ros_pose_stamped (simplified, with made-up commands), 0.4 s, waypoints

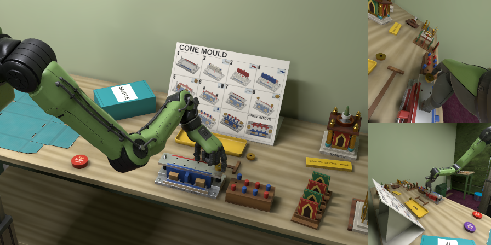R 414 -524 85, 1 0 -100, -27 -96 0, 53, tips 15 2 124, 16 97 124, 6 43 74, -10 40 66. Base. Camera -878 -886 1180, 77 27 -57, 33 -94 1
pose: {position: {x: 0.4140, y: -0.5239, z: 0.0851}, orientation: {x: 0.990, y: -0.138, z: 0.005, w: 0.001}}
gripper: {position: 0.0528}
thumb: {thumb_x: 0.0151, thumb_y: 0.0022, thumb_z: 0.1241}
index: {index_x: 0.0161, index_y: 0.0970, index_z: 0.1244}
middle: {middle_x: 0.0064, middle_y: 0.0431, middle_z: 0.0745}
ring: {ring_x: -0.0100, ring_y: 0.0405, ring_z: 0.0657}
base: {forward: 0.0000, left: 0.0000, turn_left: 0.000}

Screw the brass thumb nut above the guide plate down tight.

pose: {position: {x: 0.4165, y: -0.5034, z: 0.0855}, orientation: {x: 0.992, y: -0.129, z: 0.007, w: -0.010}}
gripper: {position: 0.0487}
thumb: {thumb_x: 0.0151, thumb_y: 0.0019, thumb_z: 0.1242}
index: {index_x: 0.0145, index_y: 0.0875, index_z: 0.1258}
middle: {middle_x: 0.0064, middle_y: 0.0431, middle_z: 0.0746}
ring: {ring_x: -0.0100, ring_y: 0.0405, ring_z: 0.0658}
base: {forward: -0.0001, left: 0.0000, turn_left: -0.001}
